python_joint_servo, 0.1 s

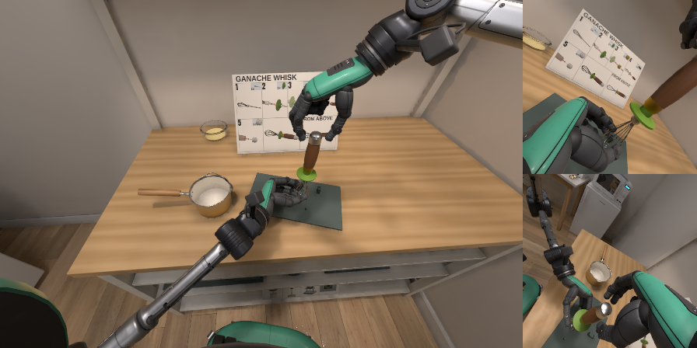R joints 109 43 -90 96 125 -68 -38, 457 -45 298, -2 1 -100, 1 100 1, 38, tips 15 21 124, 24 74 126, 7 73 125, -10 40 66, -21 39 59. L joints 0 20 -35 121 -13 -29 108, 454 -37 119, 39 -89 -26, -92 -40 1, 21, tips 14 -27 124, 20 -61 125, 5 -64 126, -13 -56 122, -28 -59 109. Torso joints 284. Base. Head 9 41. Camera 119 12 520, 68 11 -72, 15 -99 -1
right.servo_j([1.897, 0.748, -1.575, 1.681, 2.175, -1.185, -0.665])
right.gripper.move(0.038)
right.move_thumb(0.015, 0.021, 0.124)
right.move_index(0.024, 0.074, 0.126)
right.move_middle(0.007, 0.073, 0.125)
right.move_ring(-0.010, 0.040, 0.066)
right.move_little(-0.021, 0.039, 0.059)
left.servo_j([-0.008, 0.356, -0.614, 2.106, -0.234, -0.504, 1.888])
left.gripper.move(0.021)
left.move_thumb(0.014, -0.027, 0.124)
left.move_index(0.020, -0.061, 0.125)
left.move_middle(0.005, -0.064, 0.126)
left.move_ring(-0.013, -0.056, 0.122)
left.move_little(-0.028, -0.059, 0.109)
torso.move(0.284)
base.move(0.000, 0.000, 0.000)
head.move(0.151, 0.720)

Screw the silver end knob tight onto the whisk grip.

right.servo_j([1.810, 0.603, -1.488, 1.452, 2.302, -1.472, -1.116])
right.move_thumb(0.015, 0.020, 0.124)
right.move_index(0.024, 0.073, 0.125)
left.servo_j([-0.007, 0.357, -0.613, 2.108, -0.232, -0.504, 1.888])
left.gripper.move(0.006)
left.move_thumb(0.015, -0.052, 0.116)
left.move_index(0.020, -0.049, 0.121)
left.move_middle(0.005, -0.047, 0.117)
left.move_ring(-0.013, -0.058, 0.123)
